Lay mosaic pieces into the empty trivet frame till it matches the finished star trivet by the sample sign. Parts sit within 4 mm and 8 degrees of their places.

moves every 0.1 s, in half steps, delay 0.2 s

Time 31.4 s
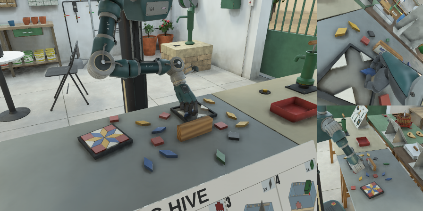C526 R533622477501600504543503410013t517527607i517565608m506545562r490543556l478541551e444560466

Rt500497500i500503500
Ri500504500m500500501r500500501l500500501
Rm500499505r500500503l500500503
Rm500498507r500499503l500499503
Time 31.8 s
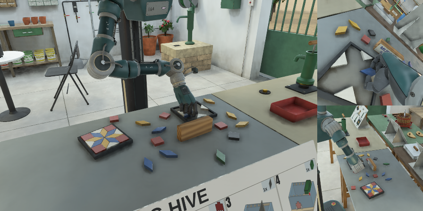C526 R533623477501600504543503410018t517524607i517568608m506545562r490543556l478541551e444560467

Rm500498508r500498506l501498505
R501494502m500500506r500499504l500499503
R501480502m500500504r500500504l500500503
R499460498500496500500t499498499i499502499r500500502l500500502
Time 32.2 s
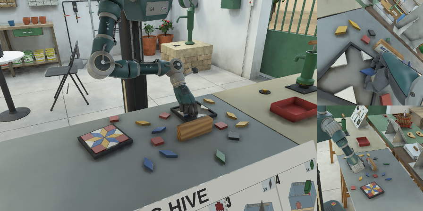C526 R533623477501600504543503410018t517523607i517570608m506543571r490541561l479540556e443560467

R495440493500488500500m500500501r500500502e489474468
R484426474498478501500l501500501
R471422447498470501500t500499500i500501500r500499501l501500501
R457434420498464501500r500499501
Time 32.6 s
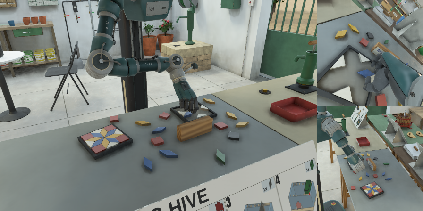C526 R532614475501600504548503412021t517522606i517572607m506543574r490541564l478540558e441556461

R448454406500462500500r500499501
R443472397499462498500e411382451
R442484395499462498500
R441492394499462498500
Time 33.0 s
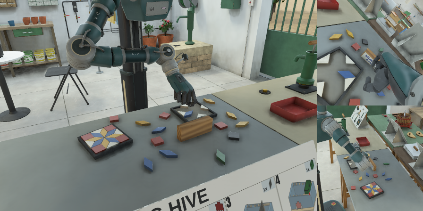C526 R523603459500600503568502426022t517521606i517573607m506543574r490540566l479540559e425536450

R441498394499462498500
R439498394497462499500
R443498397497464499500
R448498406497468499500
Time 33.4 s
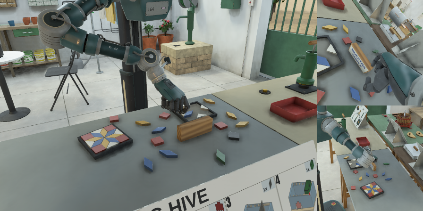C526 R512602437500600502585502447022t517521606i517573607m506543574r490540566l479540559e413517446

R457502420499474498500e498456488
R463506432497478499500e506468487
R468506439497480499500
R467514442496480501500
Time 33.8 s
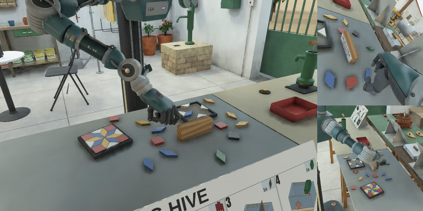C526 R502603419499600502594501467022t517521606i517573607m506543574r490540566l479540559e412508444

R467524442498478501500e509526501
R467532444498476501500e512544504
R469542449498474501500e518562509
R474560456498472501500
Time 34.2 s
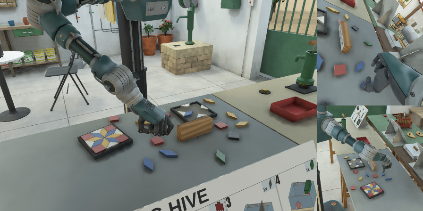C526 R495607406500600501598501481022t517521606i517573607m506543574r490540566l479540559e414512444

R479572469498474501500
R490560482498480501500
R496538495498488501500
R499516503
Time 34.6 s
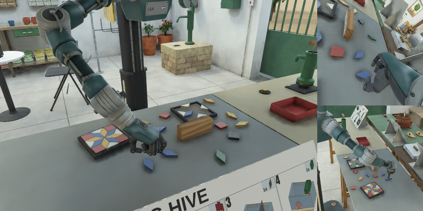C526 R491619398500600501600500499022t517521606i517573607m506543574r490540566l479540559e421525445

hold
hold
hold
hold
